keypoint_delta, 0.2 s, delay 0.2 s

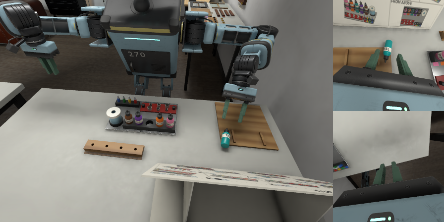R -483 374 602, 0 100 -1, -99 0 15, 19. L 260 447 410, -23 71 -67, -94 1 33, 48. Base. Camera 543, 1 71 70, 100 -2 0

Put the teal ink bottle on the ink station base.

R500500500 L501520501499498500499498499 B500500500
